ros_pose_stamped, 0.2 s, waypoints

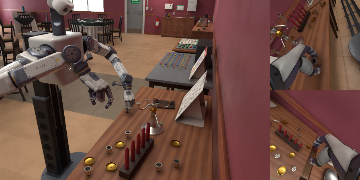R 470 -330 375, 0 0 -100, 100 1 0, 47, tips 15 16 125, 24 78 125, 6 78 126, -10 41 66, -21 39 60. L 364 256 28, 0 0 -100, -50 87 0, 42, tips 15 -18 124, 24 -74 125, 7 -74 125, -10 -41 66, -22 -39 59. Base. Camera 842 -1004 769, -29 87 -40, 95 32 2
right_pose: {position: {x: 0.4697, y: -0.3301, z: 0.3752}, orientation: {x: -0.704, y: -0.710, z: 0.000, w: 0.000}}
right_gripper: {position: 0.0470}
right_thumb: {thumb_x: 0.0150, thumb_y: 0.0158, thumb_z: 0.1245}
right_index: {index_x: 0.0236, index_y: 0.0776, index_z: 0.1253}
right_middle: {middle_x: 0.0060, middle_y: 0.0780, middle_z: 0.1256}
right_ring: {ring_x: -0.0096, ring_y: 0.0406, ring_z: 0.0663}
right_little: {little_x: -0.0210, little_y: 0.0386, little_z: 0.0600}
left_pose: {position: {x: 0.3639, y: 0.2557, z: 0.0281}, orientation: {x: -0.260, y: 0.966, z: 0.000, w: 0.002}}
left_gripper: {position: 0.0416}
left_thumb: {thumb_x: 0.0149, thumb_y: -0.0177, thumb_z: 0.1243}
left_index: {index_x: 0.0238, index_y: -0.0743, index_z: 0.1253}
left_middle: {middle_x: 0.0065, middle_y: -0.0745, middle_z: 0.1253}
left_ring: {ring_x: -0.0101, ring_y: -0.0407, ring_z: 0.0656}
left_little: {little_x: -0.0216, little_y: -0.0394, little_z: 0.0592}
base: {forward: 0.0000, left: 0.0000, turn_left: 0.000}

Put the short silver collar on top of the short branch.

right_gripper: {position: 0.0472}
right_thumb: {thumb_x: 0.0151, thumb_y: 0.0159, thumb_z: 0.1245}
right_middle: {middle_x: 0.0059, middle_y: 0.0779, middle_z: 0.1255}
right_ring: {ring_x: -0.0096, ring_y: 0.0407, ring_z: 0.0665}
right_little: {little_x: -0.0212, little_y: 0.0391, little_z: 0.0595}
left_pose: {position: {x: 0.3640, y: 0.2558, z: 0.0283}, orientation: {x: -0.260, y: 0.966, z: 0.000, w: 0.002}}
left_gripper: {position: 0.0336}
left_thumb: {thumb_x: 0.0148, thumb_y: -0.0217, thumb_z: 0.1243}
left_index: {index_x: 0.0238, index_y: -0.0692, index_z: 0.1253}
left_middle: {middle_x: 0.0065, middle_y: -0.0694, middle_z: 0.1253}
left_ring: {ring_x: -0.0101, ring_y: -0.0408, ring_z: 0.0655}
left_little: {little_x: -0.0213, little_y: -0.0395, little_z: 0.0592}
base: {forward: 0.0000, left: -0.0001, turn_left: 0.000}
